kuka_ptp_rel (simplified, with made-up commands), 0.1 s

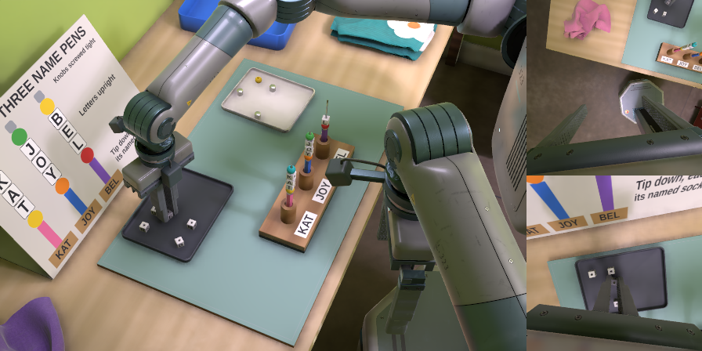R joints 95 6 -113 62 -75 72 -87, 728 -20 29, 0 0 -100, -65 -76 0, 14. L joints 132 62 -94 133 127 -101 73, 363 300 332, 0 0 -100, 0 -100 0, 128. Torso joints 625. Base. Camera 513 771 1098, 2 -64 -77, -100 -3 0

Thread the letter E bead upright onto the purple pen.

R: PTP_REL {A1 0.67, A2 0.33, A3 0.16, A4 0.80, A5 0.20, A6 0.35, A7 0.36}
R: GRIP(10.7)
